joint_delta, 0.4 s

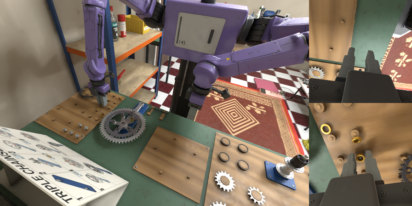R joints 128 22 -6 111 -27 -19 14, 420 -370 23, 0 0 -100, 1 -100 0, 21. L joints 113 35 54 125 -66 -71 13, 373 87 127, 0 0 -100, -100 -1 0, 24. Torso joints 817. Base. Camera 840 99 546, -70 -28 -65, -43 90 8

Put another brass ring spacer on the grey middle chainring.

R503496497504499505501479 B500500500
